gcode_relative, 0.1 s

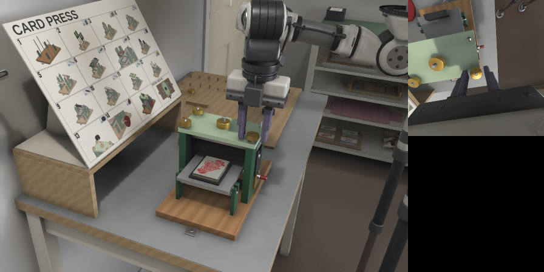R 500 424 187, 0 0 -100, -100 -3 0, 35. Base. Camera 357 1095 550, 30 -82 -48, -93 -37 4

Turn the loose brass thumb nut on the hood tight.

G4 P0
